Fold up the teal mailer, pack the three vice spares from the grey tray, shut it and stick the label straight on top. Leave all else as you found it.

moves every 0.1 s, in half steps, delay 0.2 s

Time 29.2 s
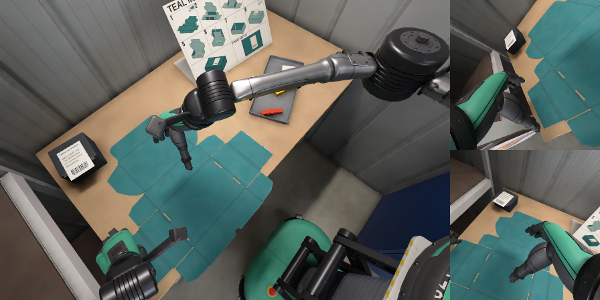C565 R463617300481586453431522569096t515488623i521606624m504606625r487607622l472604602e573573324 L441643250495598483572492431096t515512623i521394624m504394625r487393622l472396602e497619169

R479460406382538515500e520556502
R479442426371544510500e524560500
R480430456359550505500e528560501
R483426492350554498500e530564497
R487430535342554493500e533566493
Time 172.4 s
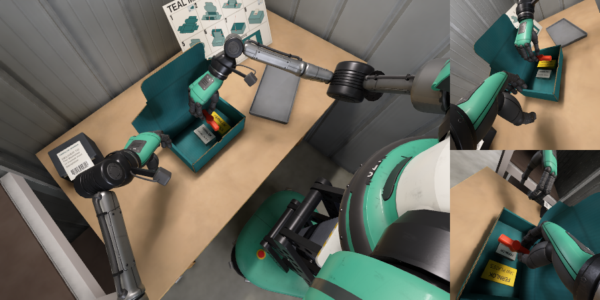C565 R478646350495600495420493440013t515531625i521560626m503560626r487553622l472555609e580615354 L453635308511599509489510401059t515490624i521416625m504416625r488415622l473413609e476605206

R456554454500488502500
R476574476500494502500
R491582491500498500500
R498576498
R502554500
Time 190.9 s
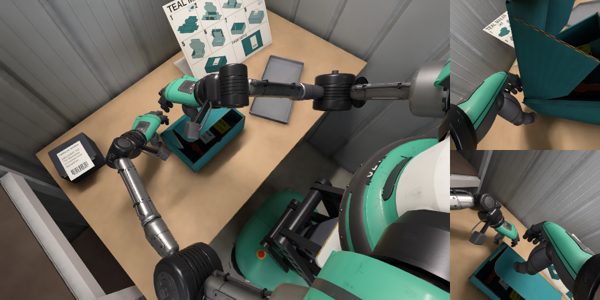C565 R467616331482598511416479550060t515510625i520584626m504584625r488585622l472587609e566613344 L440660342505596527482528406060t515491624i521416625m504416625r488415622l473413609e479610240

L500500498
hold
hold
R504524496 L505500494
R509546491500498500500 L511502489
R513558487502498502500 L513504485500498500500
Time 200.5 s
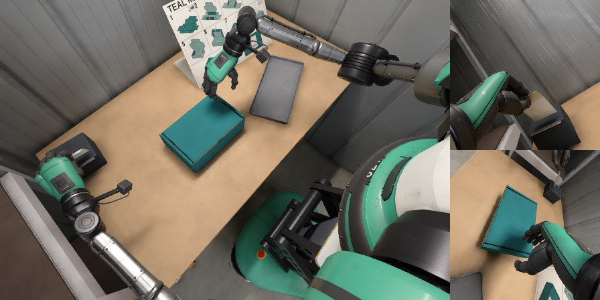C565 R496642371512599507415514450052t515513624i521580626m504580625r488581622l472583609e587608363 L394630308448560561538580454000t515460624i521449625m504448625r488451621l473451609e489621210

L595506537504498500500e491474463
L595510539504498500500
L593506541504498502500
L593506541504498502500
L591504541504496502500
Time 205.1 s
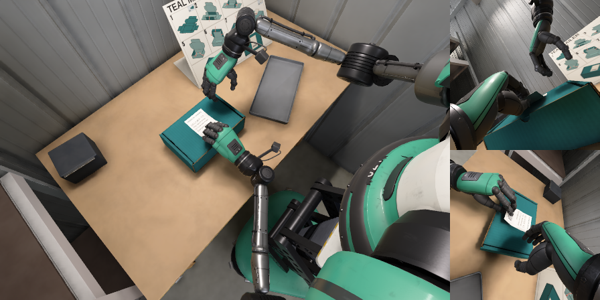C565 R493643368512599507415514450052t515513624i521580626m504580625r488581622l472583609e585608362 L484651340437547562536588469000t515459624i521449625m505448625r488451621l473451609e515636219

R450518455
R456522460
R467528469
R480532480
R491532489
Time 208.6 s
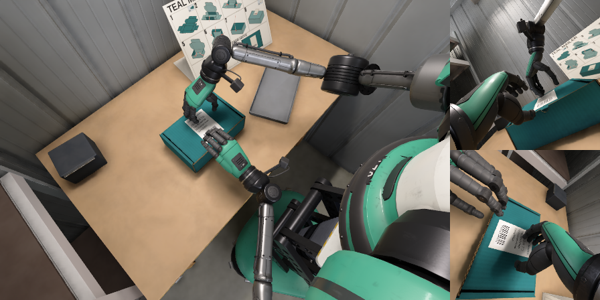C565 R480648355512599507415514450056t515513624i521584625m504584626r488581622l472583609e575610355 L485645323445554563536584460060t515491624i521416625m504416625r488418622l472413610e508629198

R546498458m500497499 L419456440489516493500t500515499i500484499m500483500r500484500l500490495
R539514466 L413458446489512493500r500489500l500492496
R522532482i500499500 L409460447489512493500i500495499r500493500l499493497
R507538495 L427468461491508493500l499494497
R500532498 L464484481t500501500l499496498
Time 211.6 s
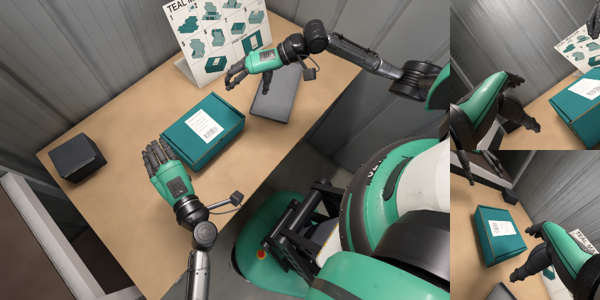C565 R513630363474597500403474499096t515488623i521604625m504606625r487607622l473601604e627617356 L459631304461567563536574443096t515512623i521394624m503393626r488393622l472396602e487596178

hold
hold
hold
hold
hold
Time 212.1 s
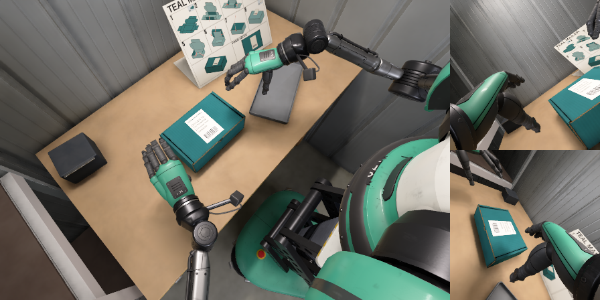C565 R513630363474597500403474499096t515488623i521604625m504606625r487607622l473601604e627617356 L459631304461567563536574443096t515512623i521394624m503393626r488393622l472396602e487596178

done
